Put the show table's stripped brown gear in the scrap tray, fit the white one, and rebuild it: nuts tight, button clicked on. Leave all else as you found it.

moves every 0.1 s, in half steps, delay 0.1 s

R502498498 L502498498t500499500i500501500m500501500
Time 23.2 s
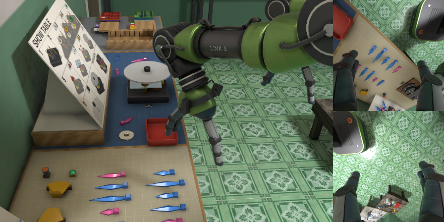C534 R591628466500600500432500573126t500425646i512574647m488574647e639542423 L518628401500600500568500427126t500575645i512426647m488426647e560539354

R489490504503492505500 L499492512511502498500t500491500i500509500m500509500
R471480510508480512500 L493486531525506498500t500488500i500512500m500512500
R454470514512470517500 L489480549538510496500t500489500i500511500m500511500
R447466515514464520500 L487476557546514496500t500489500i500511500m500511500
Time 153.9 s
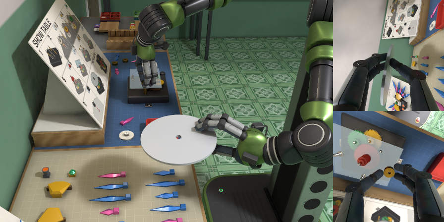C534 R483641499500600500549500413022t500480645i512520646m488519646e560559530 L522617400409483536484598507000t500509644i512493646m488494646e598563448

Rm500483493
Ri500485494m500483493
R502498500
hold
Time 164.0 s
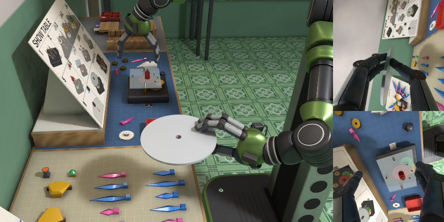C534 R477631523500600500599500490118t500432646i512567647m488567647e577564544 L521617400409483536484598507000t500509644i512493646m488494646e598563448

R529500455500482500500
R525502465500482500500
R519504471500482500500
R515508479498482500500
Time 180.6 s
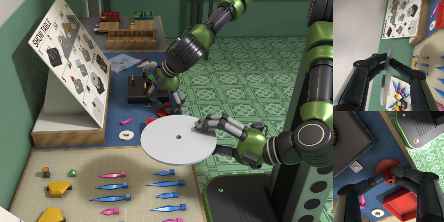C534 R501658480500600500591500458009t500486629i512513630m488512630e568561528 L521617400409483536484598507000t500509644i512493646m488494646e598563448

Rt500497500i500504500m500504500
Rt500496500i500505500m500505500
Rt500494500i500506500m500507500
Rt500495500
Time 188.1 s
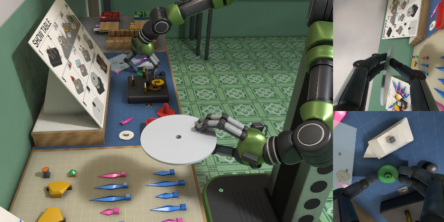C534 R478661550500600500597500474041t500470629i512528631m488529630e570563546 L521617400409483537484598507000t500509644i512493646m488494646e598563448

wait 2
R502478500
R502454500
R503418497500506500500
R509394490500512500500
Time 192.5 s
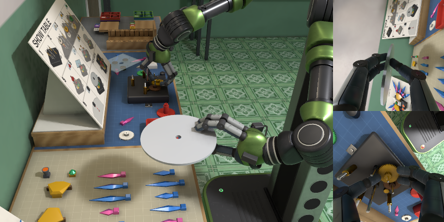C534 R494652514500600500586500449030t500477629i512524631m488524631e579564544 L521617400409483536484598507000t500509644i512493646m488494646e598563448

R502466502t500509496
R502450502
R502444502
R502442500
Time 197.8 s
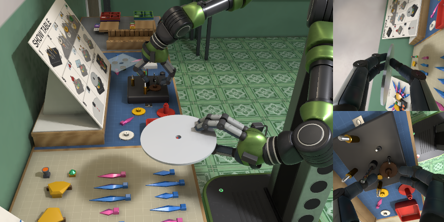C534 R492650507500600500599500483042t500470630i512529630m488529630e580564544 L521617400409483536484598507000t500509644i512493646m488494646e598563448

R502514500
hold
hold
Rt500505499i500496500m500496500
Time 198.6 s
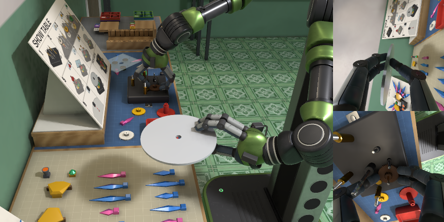C534 R492653507500600500599500483033t500474629i512525630m488524630e578564543 L521617400409483536484598507000t500509644i512493646m488494646e598563448

Rt500501500i500499500m500499500
Rt500503498i500497498m500497499
Rt500506496i500494497m500495497
Rm500494497
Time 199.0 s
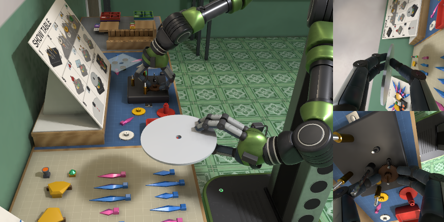C534 R492653507500600500599500483030t500477629i512524631m488524631e578564543 L522617400409483536484598507000t500509644i512493646m488494646e598563448

Rt500507497i500493498m500493498
hold
Ri500492497
hold
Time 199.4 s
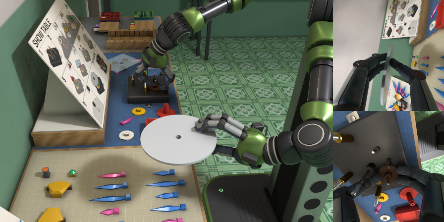C534 R492653507500600500599500483030t500477628i512524631m488524631e578564543 L521617400409483536484598507000t500509644i512493646m488494646e598563448

hold
R502482502
R502466502
R502450500
R500442500
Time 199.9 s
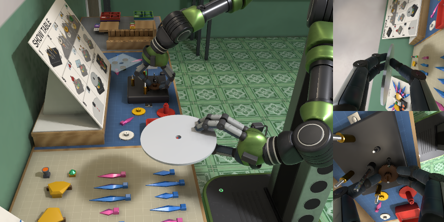C534 R492651507500600500599500483030t500477628i512524631m488524631e579564544 L521617400409483536484598507000t500509644i512493646m488494646e598563448

R500424500500506500500
R500408500500512500500
R503386497500520500500
R504374491500526500500
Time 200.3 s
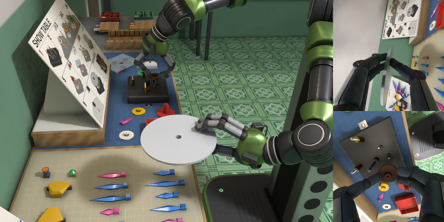C534 R492642507500600500598500481030t500477629i512524631m488523631e582564545 L521617400409483537484598507000t500509644i512493646m488494646e598563448

R506372473500530500500
R507384450500532500500
R511420416500532498500
R513458388500532498500
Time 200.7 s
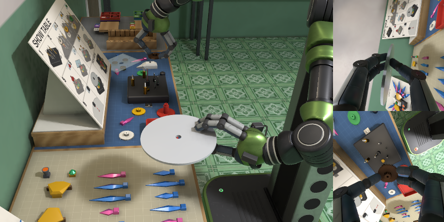C534 R492619503499600500594501465030t500477629i512524631m488523631e581564544 L521617400409483537484598507000t500509644i512493646m488494646e598563448

R514484368500532498500
R516494360500532500500
R516498358500532500500
R518498360500532500500
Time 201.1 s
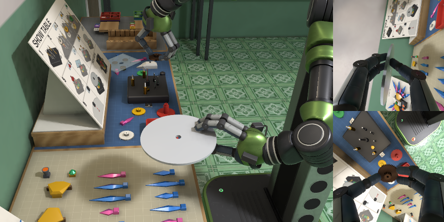C534 R494614486500600500587500450030t500477629i512524631m488523631e571562534 L521617400409483536484598507000t500509644i512493646m488494646e598563448

R517498371500532500500
R514496384498532500500
R512496410498532500500
R509496434498530500500
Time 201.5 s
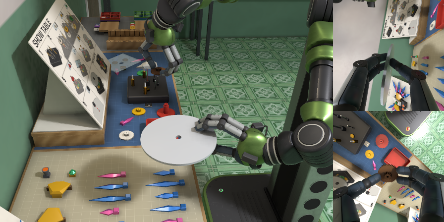C534 R496614461500600501574501433030t500477629i512524631m488523631e562557517 L521617400409483536484598507000t500509644i512493646m488494646e598563448

R506498464
R504498484500510500500
hold
hold
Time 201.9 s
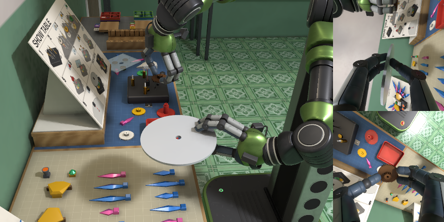C534 R497614452500600500565500424030t500477629i512524631m488523631e558553509 L521617400409483536484598507000t500509644i512493646m488494646e598563448

hold
hold
R502500502
R502504502
R502510502e498510500 L502496502e503510507
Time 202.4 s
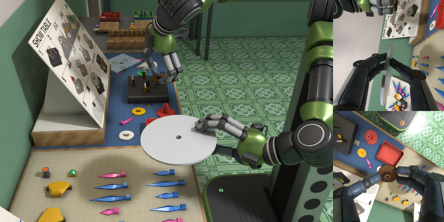C534 R497614452500600500565500424030t500477629i512524631m488523631e558552509 L521617400409483536484598507000t500509644i512493646m488494646e598563448

R502516502e498518500 Le504518511
R502522502e498528500 Le505526515
R502528502e498532500 Le505530515
R502534502e498536500 Le506534518
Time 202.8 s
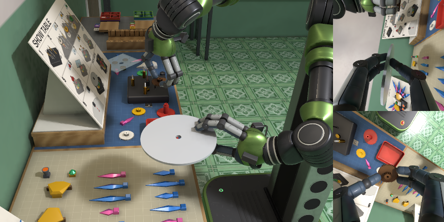C534 R497617452500600500565500424030t500477629i512524631m488523631e558555509 L521617400409483536484599507000t500509644i512493646m488494646e599565449

R502540502e498542500 Le506538518
R502544502e498546500 Le506544520
R502548502e500550500 Le506548520
R502550502e500552500 Le506550520
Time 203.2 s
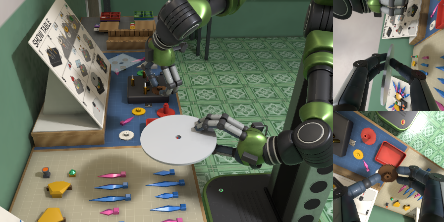C534 R497624452500600500565500424030t500477629i512524631m488523631e558561509 L521617400408483536484599507000t500509644i512493646m488494646e600571453

R502554502e500554500 Le506550518
R503554503e500554500 Le506550518
R503556503e500554500 Le505550515
R502554500e498552500 Le505550513
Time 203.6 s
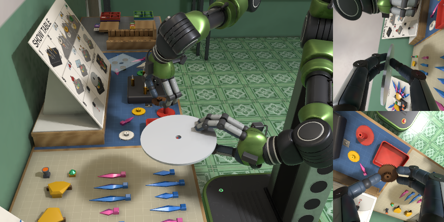C534 R497634452500600500565500424030t500477629i512524631m488523631e558570509 L521617400408483536484599507000t500509644i512493646m488494646e601580456

R502552500e498552500 Le504550511
R502550500e498552500 Le504550511
R502546502e500554500 Le504550509
R502544502e500550500 Le502548509
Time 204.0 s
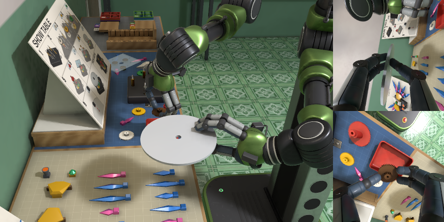C534 R497643452500600500565500424030t500477629i512524631m488523631e558579509 L521617400408483536484599507000t500509644i512493646m488494646e602588458

R502538502e500544500 Le503542507
R502532502e498534500 Le501534504
R502526502e498528500 Le502526502
R502520502e498520500 L502500500
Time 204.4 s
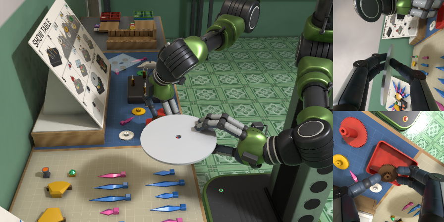C534 R497649452500600500565500424030t500477629i512524631m488523631e558587509 L521617400408483537484599507000t500509644i512493646m488494646e602595460

R502514502e498514500
L502500502
hold
hold
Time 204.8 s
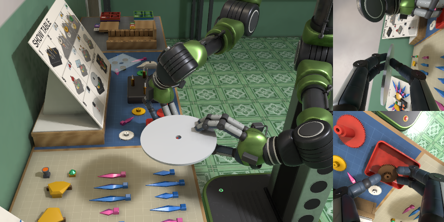C534 R497651452500600500565500424030t500477629i512524631m488523631e558590509 L521617400409483536484598507000t500509644i512493646m488494646e602598460

hold
R502512502
R502524502
R502532502
R502534502498502500500
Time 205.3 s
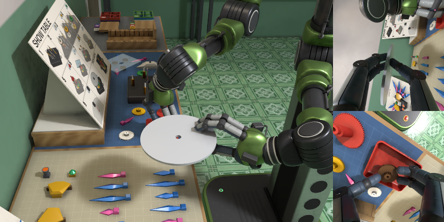C534 R497654452500600500565500424030t500477629i512524631m488523631e558590509 L521617400409483537484598507000t500509644i512493646m488494646e602598460

R502530502
R502522502t500506498i500495498m500495498
R502512502t500502499i500498499m500498499
Rt500499500i500501500m500501500
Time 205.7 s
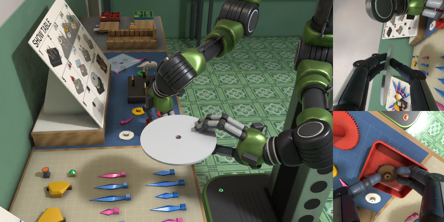C534 R497659452500600500564500423030t500476629i512524631m488523631e557589508 L521617400409483537484598507000t500509644i512493646m488494646e602598460

Rt500498500i500502500m500502500
Rt500497500i500503500m500503500
Rm500503500
hold
hold
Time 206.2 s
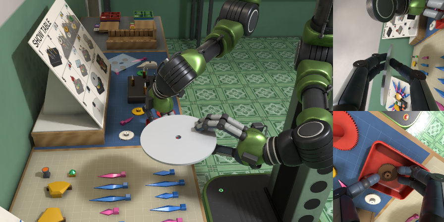C534 R497659452500600500564500423035t500474629i512526631m488526631e557589508 L521617400409483537484598507000t500509644i512493646m488494646e602598460

Rt500499501
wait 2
R502484500
R502466500
R502444502
R496434501t500496500i500504500m500503500
